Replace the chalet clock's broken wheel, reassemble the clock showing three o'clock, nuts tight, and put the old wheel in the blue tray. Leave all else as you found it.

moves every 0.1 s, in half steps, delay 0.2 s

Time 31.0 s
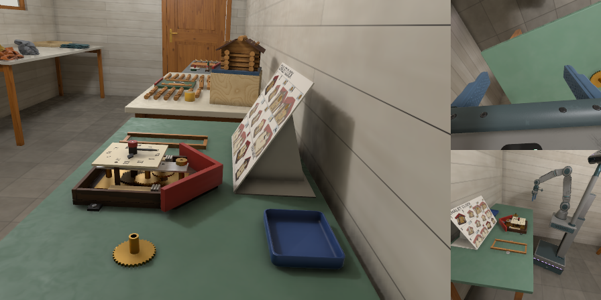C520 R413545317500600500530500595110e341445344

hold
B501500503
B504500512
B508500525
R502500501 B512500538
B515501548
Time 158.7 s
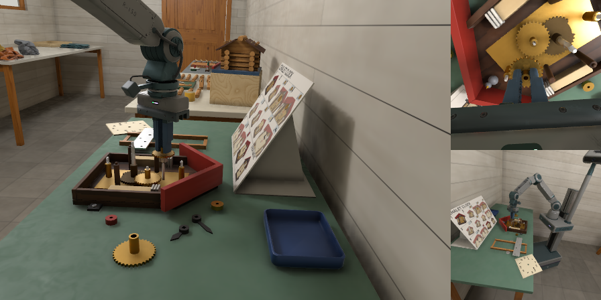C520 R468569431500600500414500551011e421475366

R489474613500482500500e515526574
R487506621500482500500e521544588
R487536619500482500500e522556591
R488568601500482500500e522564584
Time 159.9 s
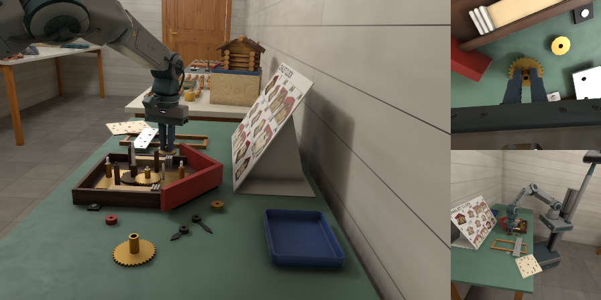C520 R463586473500600500404500527012e428497398

R500500500
R500500500500500500519
hold
hold
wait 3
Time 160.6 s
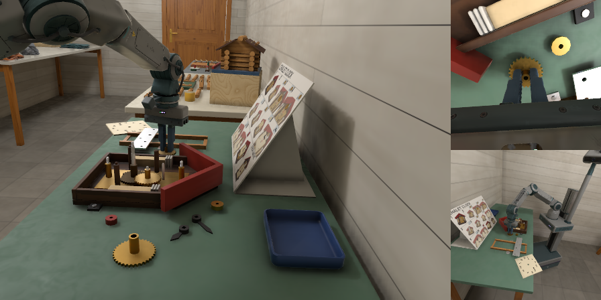C520 R463586473501600500404501527011e428497398

R500496500
R500482500
R500464497
R499448486500502500500
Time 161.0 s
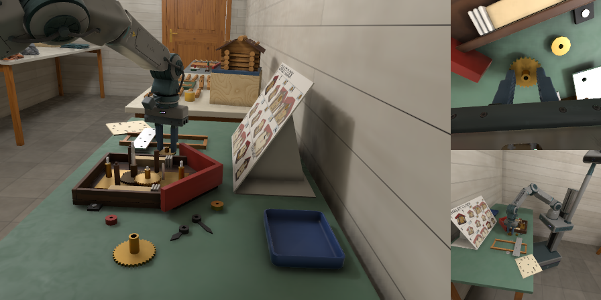C520 R463586473500600500404500527030e428497398

R498438469500506500500
R496438441500510500500
R493442414499512502500
R493446398499514502500e479438412
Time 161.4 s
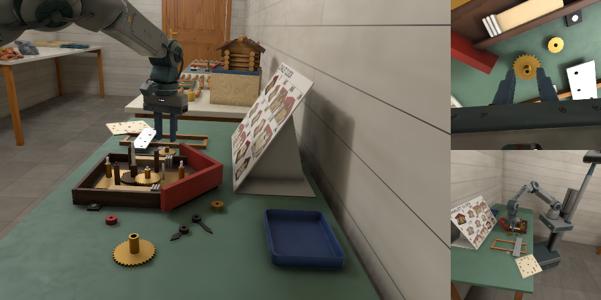C520 R463576470501600500404501529030e426490395

R493452393500514500500
R491460389500514500500
R490468390499514502500
R492490403499512502500
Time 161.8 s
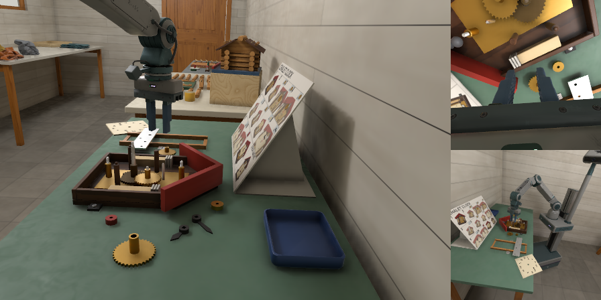C520 R462565449501600500408501539030e421476377

R495514421500512503500
R497546449500510503500e502504470
R498568472500508500500e519520487
R501566490500506500500
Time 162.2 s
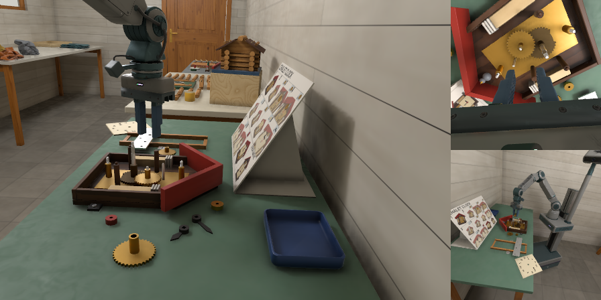C520 R460562428500600500412500547030e414467363

R500546497
R498524499
hold
R500500500
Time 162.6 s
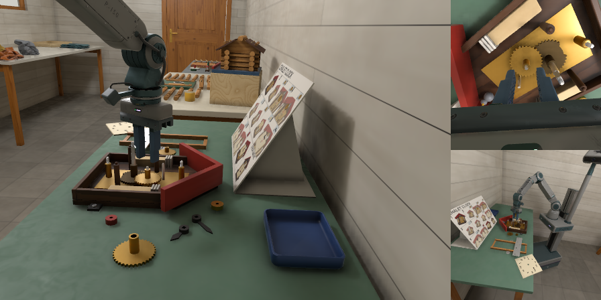C520 R460574425500600500414500551030e418471362

hold
R500502500
R500514500
R500528500
R501536498
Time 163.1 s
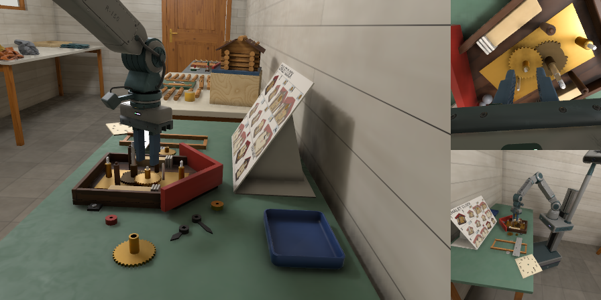C520 R460576425500600500414500551030e418472362

R500532500
R498520499
hold
R500500500
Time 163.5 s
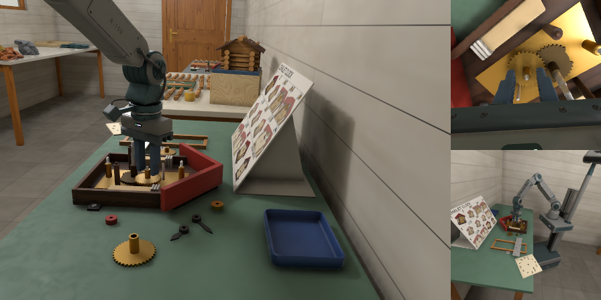C520 R460583425500600500414500551030e421475363

R500498500498500499469
hold
R500500500500500500500
hold
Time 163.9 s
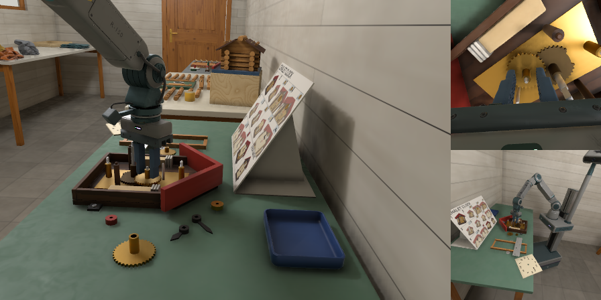C520 R460583425500600500414500551016e421475364

hold
hold
R500482500
R500460500
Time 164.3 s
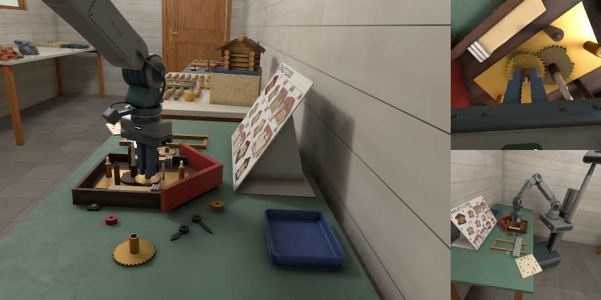C520 R460583425500600500414500551012e421475364

R500442500e481478486
R500434497
R498440485500502500500
R491452465500506500500
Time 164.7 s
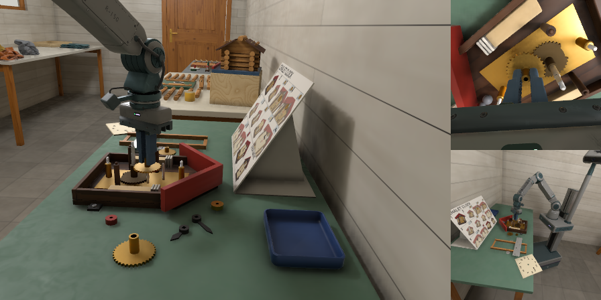C520 R460574425500600500414500551012e418472362

R480472432500516500500
R474488403500524500500
R468504384499530502500
R468514382499530502500e444470448
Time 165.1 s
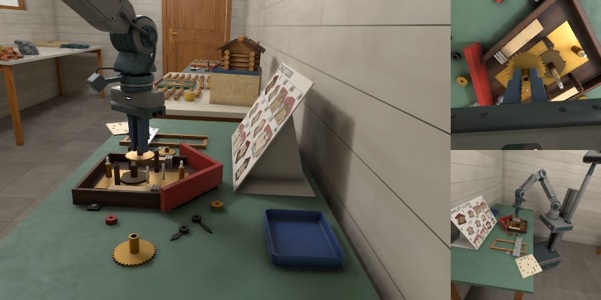C520 R457566414501600500419501558012e410464357

R467522383500530500500
R468528384500530500500
R470542391500528500500
R474556405499526502500
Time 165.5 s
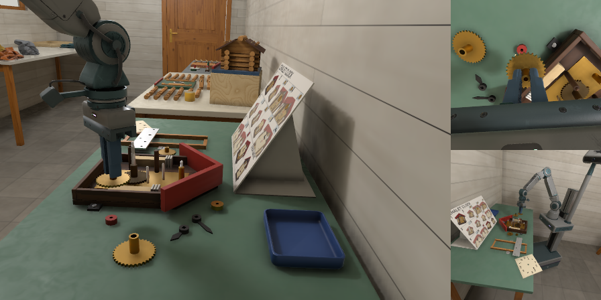C520 R450570388501600500434500575012e397457346

R482562436499518502500
R492560469
R498548490
R498530499e522516493
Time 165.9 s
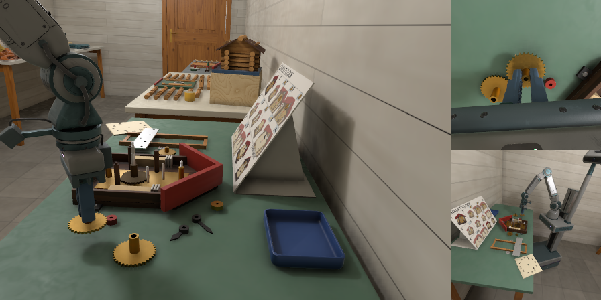C520 R445582371500600500447500585012e394457340

R497514500e511508494
R500504500e503502500
hold
hold
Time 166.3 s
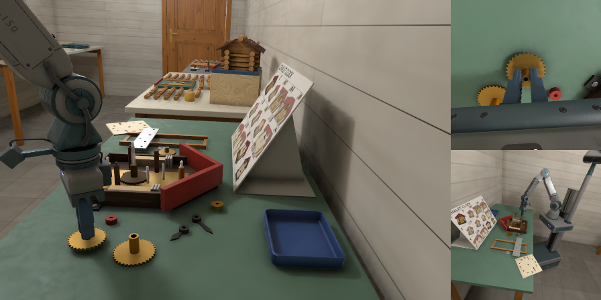C520 R445587371500600500446500584012e399460339

R500500500
R500498500500500500518
hold
hold
hold
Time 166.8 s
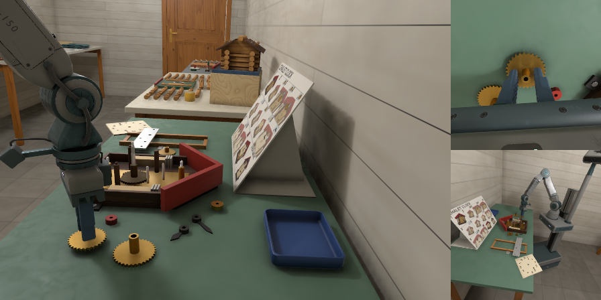C520 R445587371500600500447500585023e399460339

R500496500
R500480500
R502460504
R503434521504500495500
R504418544505500491500
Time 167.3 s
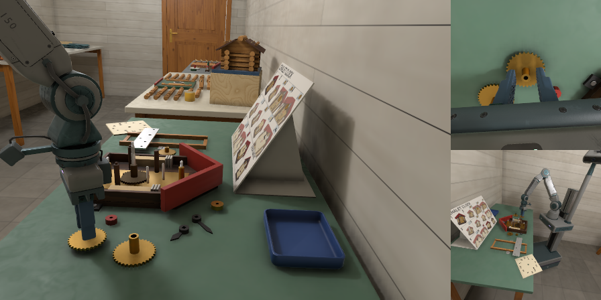C520 R445585371500600500446500584030e398459339

R506418572508500488500
R511428597510500485500e460472537
R515442614512500484500e477480541
R512456622512500484500e492488546
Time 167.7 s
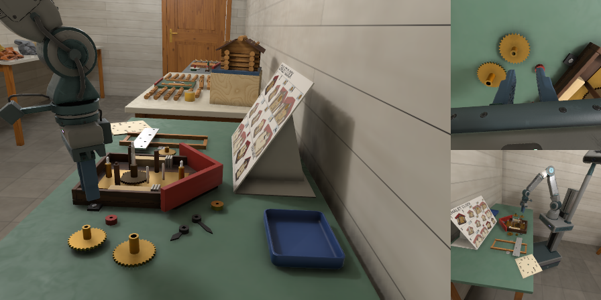C520 R446569380506600503447501585030e387452344

R513470628513500482500e506494548
R514480627513500482500e515500550
R512492622512500484500e525506554
R510506613509500487500e531510556
